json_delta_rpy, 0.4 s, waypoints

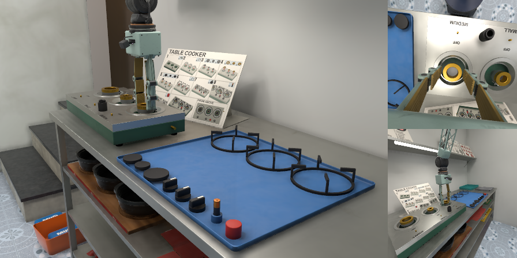R 776 -49 121, 0 0 -100, 3 100 0, 74. Base. Camera 191 -1209 427, 54 79 -30, 83 -56 0

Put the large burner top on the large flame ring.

{"arm": {"position": {"x": -15.1, "y": -35.1, "z": 36.3}, "rotation": {"roll": -0.1, "pitch": -0.1, "yaw": -1.0}}, "base": {"forward": -0.1, "left": 0.0, "turn_left": 0.0}}
